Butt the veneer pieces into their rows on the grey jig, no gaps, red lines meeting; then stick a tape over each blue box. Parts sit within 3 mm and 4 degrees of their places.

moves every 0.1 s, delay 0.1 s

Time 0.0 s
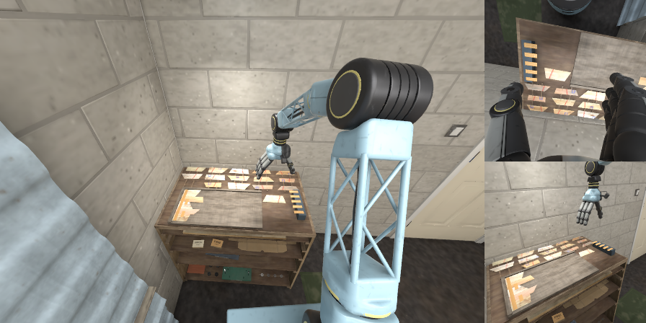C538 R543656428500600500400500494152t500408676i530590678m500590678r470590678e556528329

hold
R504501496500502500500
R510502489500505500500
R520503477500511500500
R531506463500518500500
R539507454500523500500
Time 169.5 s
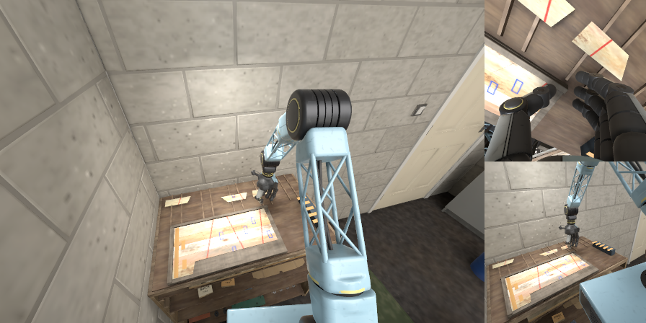C538 R531701426498600497561504579032t500471676i530527678m500527678r470527678e543546352

R501508545503452500500
R501510541502455501500
R501509531502466501500
R501506520502478500500
R500502509501489500500
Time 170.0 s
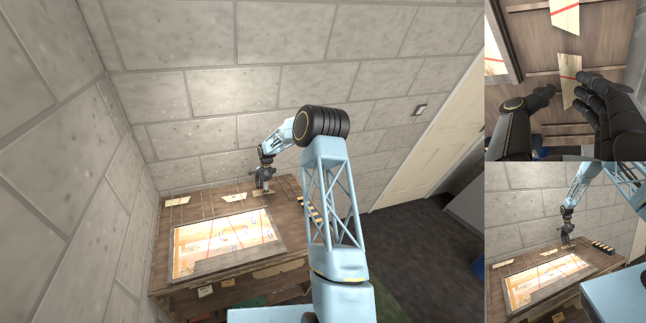C538 R532705447500600499484501599032t500471676i530527678m500527678r470527678e552560363

hold
hold
hold
hold
hold
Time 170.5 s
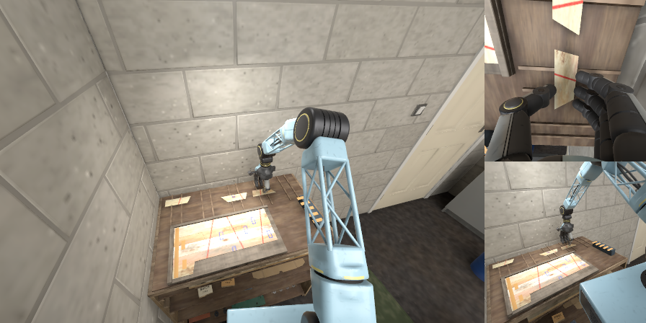C538 R532706450500600500474500597032t500471676i530527678m500527678r470527678e554562364

R499508501501501500500
R498514501
R499515501
R500510501
R500505500
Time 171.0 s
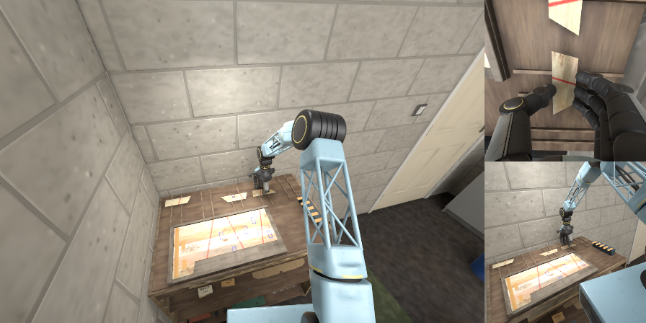C538 R532710450500600501475499597032t500471676i530527678m500527678r470527678e553564366

R500503500
hold
hold
hold
Rt500504500i500496500m500497500r500497500
Rt500505500i500495500m500495500r500495500
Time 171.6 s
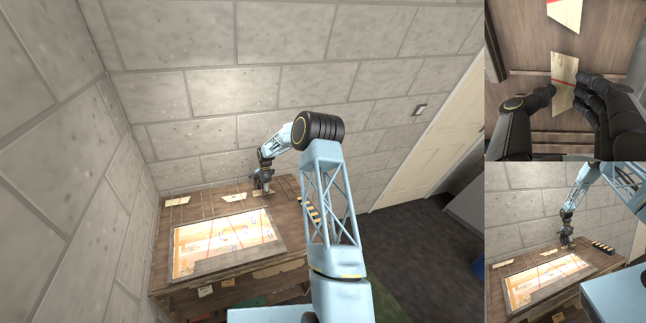C538 R532712450500600501475499597032t500471676i530527678m500527678r470527678e553565367

Rt500505500i500495500
Rt500505500i500495500m500495500r500495500
Rt500502500i500499500m500500499r500500499
Rt500504498i500498499m500499499r500499499
R500498500
R500493500
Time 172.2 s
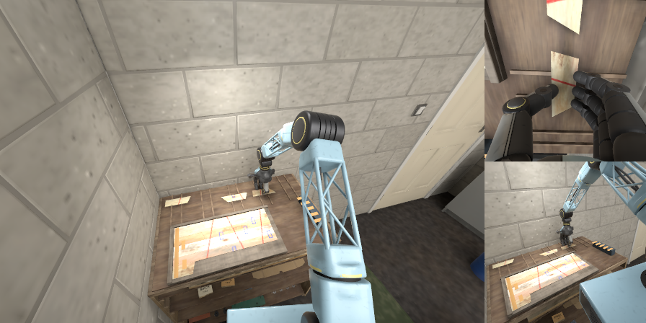C538 R532712450500600501475499597025t500475676i530523678m500523678r470523678e553565367

R499485498
R498477496
R492475486
R483480472
R474487458501500501500
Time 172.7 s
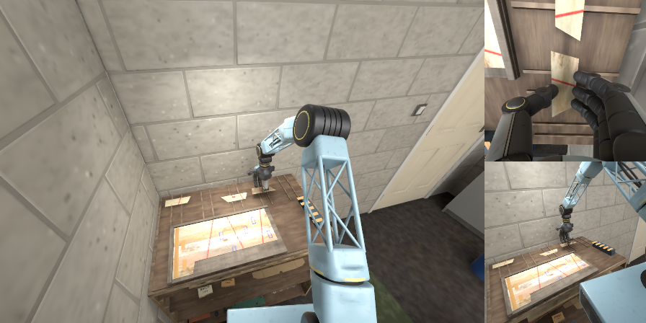C538 R529703446500600501475499597025t500475676i530523678m500523678r470523678e552559362

R468494447e487470475
R466498442501500500500e483472475
R465500441
R464500441500500500500
R465500441500500501500
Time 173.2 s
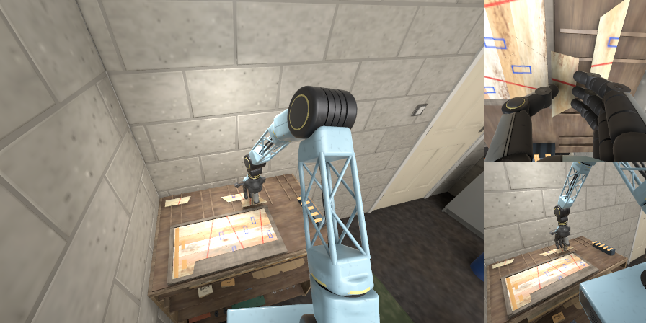C538 R512700418500600504475496597025t500475676i530523678m500523678r470523678e544544349

R465499441501500501500
R465499441
R464499441501500500500
R465500441
R466500441500500500500
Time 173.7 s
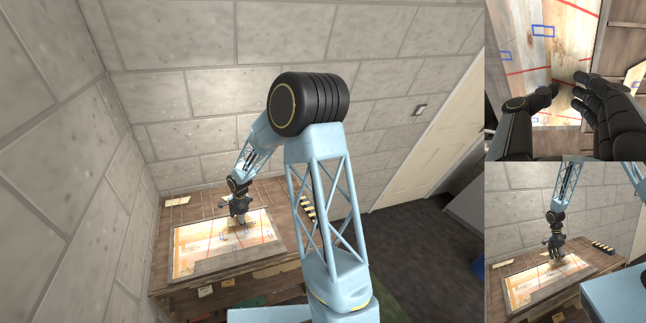C538 R494700387499600506476494597025t500475676i530523678m500523678r470523678e529533335

R466501443500500500500e474490474
R466503444501500500500e478493479
R466508442e479497485
R466511442501500501500e475500488
R466514444e471503488
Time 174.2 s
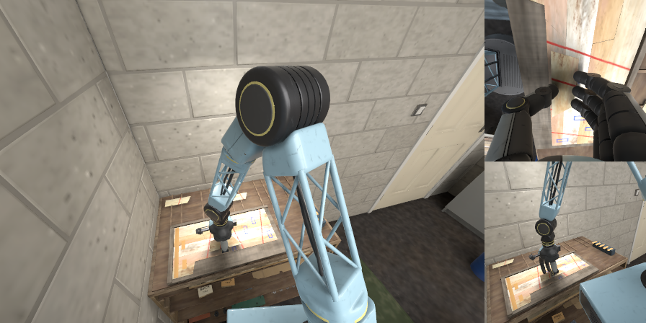C538 R475702357499600508476492597025t500475676i530523678m500523678r470523678e515528322

R471513452e469505486
R480511466500500500500e472504485
R489506480e482502489
R496502492e493501496
Re499500500
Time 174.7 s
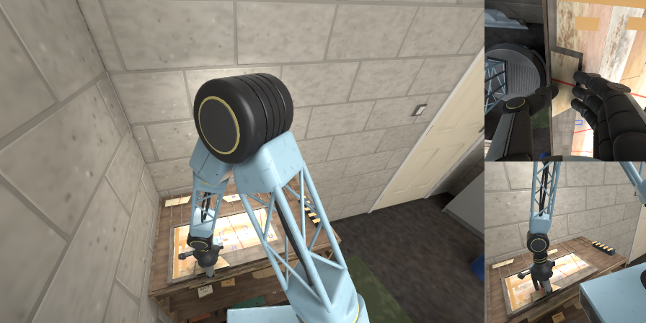C538 R464708338498600509475491596025t500475676i530523678m500523678r470523678e500530314

hold
R500500500
R498501501
R495504505
R494506506500499501500
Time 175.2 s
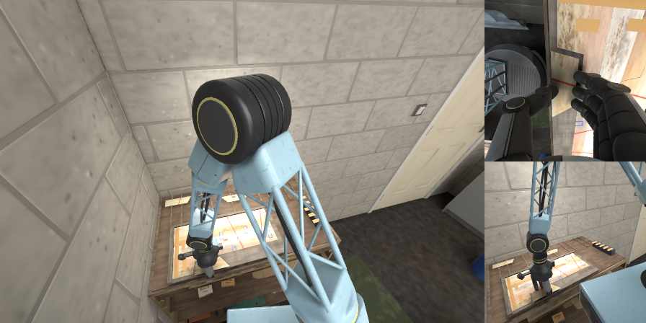C538 R463708338498600509476491597025t500475676i530523678m500523678r470523678e499530314

R496504504
R498501501
R499500500500500500500
hold
hold
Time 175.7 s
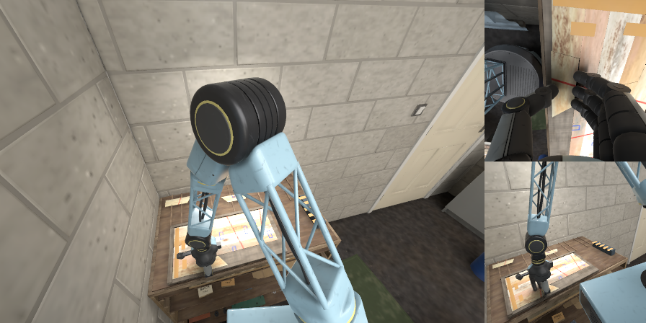C538 R462710340497600509475491596025t500475676i530523678m500523678r470523678e498532316

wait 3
Rt500503499i500499499m500499500
Rt500500499i500501500m500501500r500501500
Rt500498500i500502500m500502500r500502500
Rt500497500
R499499502
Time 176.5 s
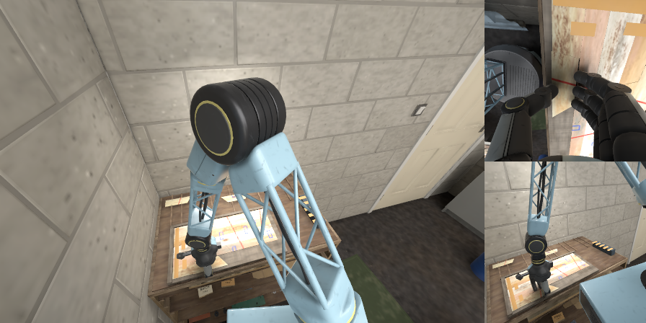C538 R462710340497600509475491596026t500474675i530524678m500524678r470524678e498532316

R498499504
R498500505
R499500503
hold
hold
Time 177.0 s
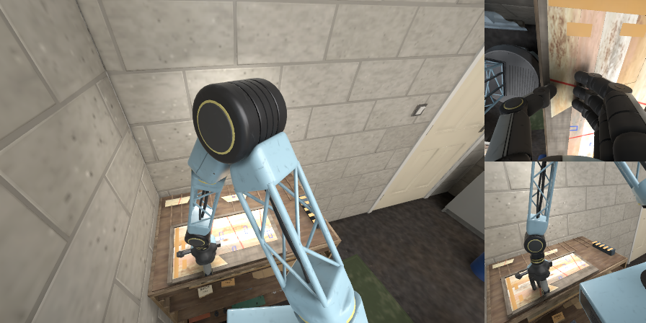C538 R461710341497600509475491596030t500472675i530525678m500525678r470525678e498532317

R501500498t500501501
R501499495
R498492489
R494484484
R495487487
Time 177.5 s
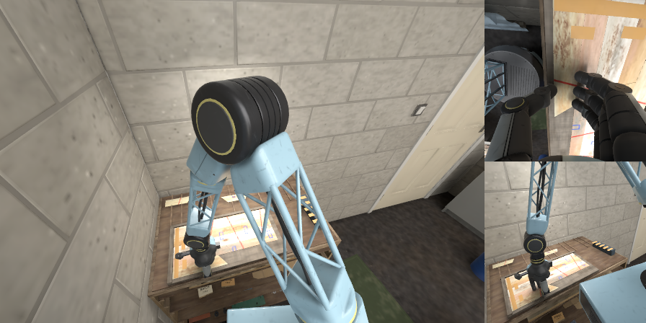C538 R460707338497600509475491596029t500473676i530525678m500525678r470525678e499531315

hold
hold
R500500500
hold
hold
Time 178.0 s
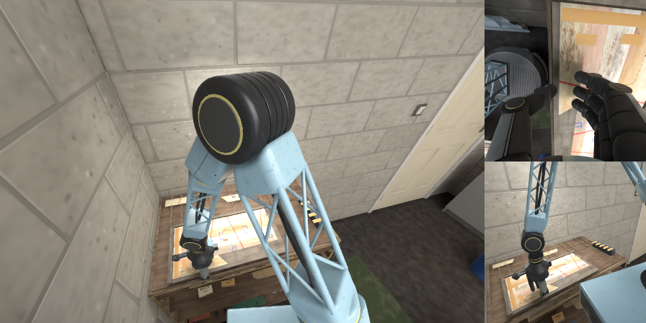C538 R459705336497600509475491596029t500473676i530525678m500525678r470525678e500529312

R503497509t500498499i500502500m500502500r500502500
R506493520499500500500
R511491538e524500520
R514492553498499500500t500499500e521503520
R516495561e515506521
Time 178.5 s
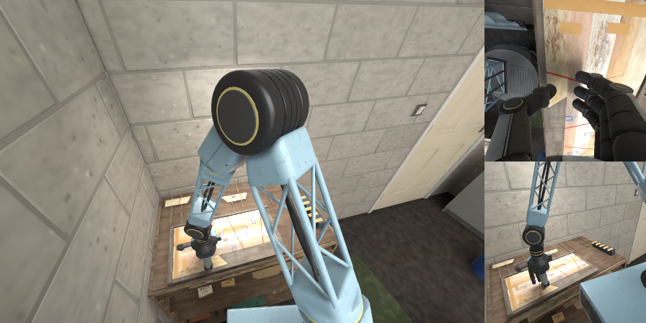C538 R463702347497600508475492596032t500471676i530527678m500527678r470527678e506528317

R517498564498500499500e516510526
R518499564e520513532
R518500565499500500500e523515534
R518500565499500500500e522517533
R518500565e521519532
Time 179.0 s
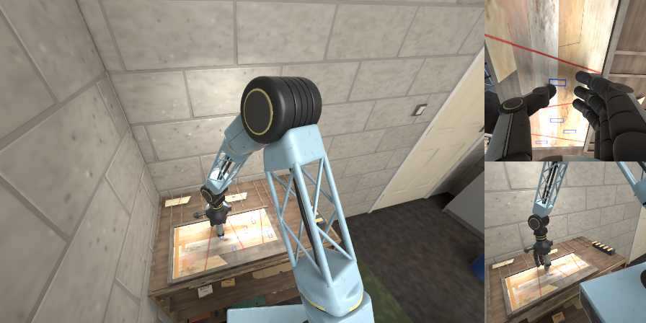C538 R472701380498600504474496597033t500471676i530527678m500527678r470527678e517534332

R518500565499500499500
R519500564
R518503564499500500500
R517505564499500500500
R517508563
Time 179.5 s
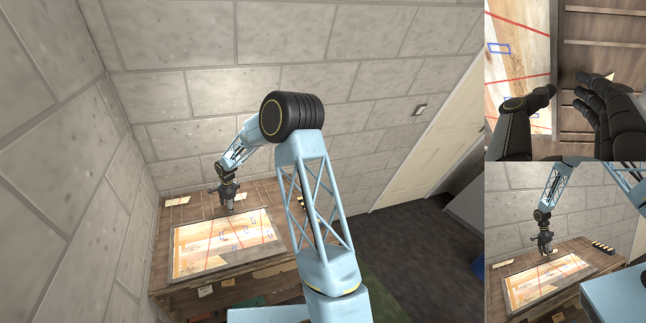C538 R481702414499600501474499597033t500471676i530527678m500527678r470527678e527546349

R516510558500501500500
R512508543500501500500
R508506528
R503502512
hold
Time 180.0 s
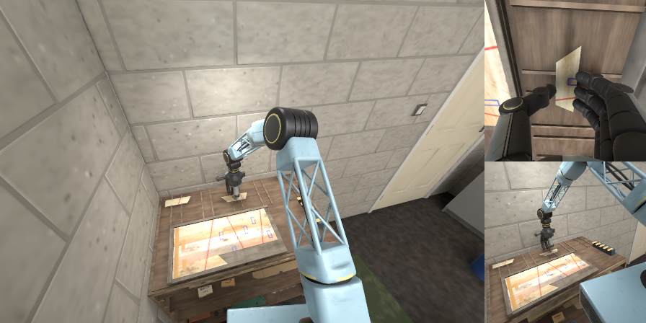C538 R488706438500600499475501597033t500471676i530527678m500527678r470527678e532560362

R500500500
R500500500
R500501500
R500507500
R499513501500501499500
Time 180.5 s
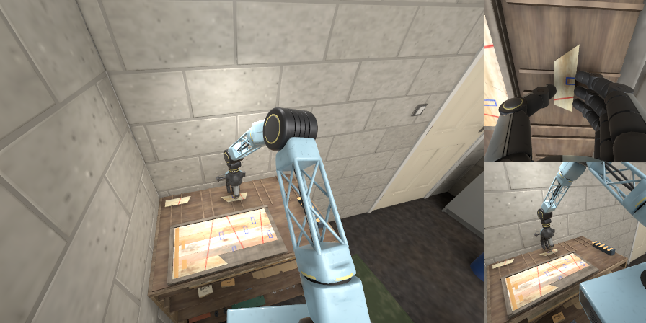C538 R488706438500600500475500597033t500471676i530527678m500527678r470527678e531561362

R499515501
R499511500
R501505500
R501502500
hold
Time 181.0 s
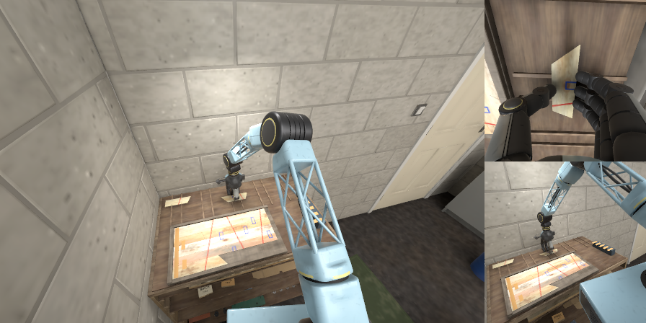C538 R488712438501600500476500597033t500471676i530527678m500527678r470527678e530564364

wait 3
Rt500501500i500498500m500499500r500499500
Rt500505500i500494500m500495500r500495500
hold
Rt500505500i500494500m500495500r500495500
Rt500501500m500496500r500496500
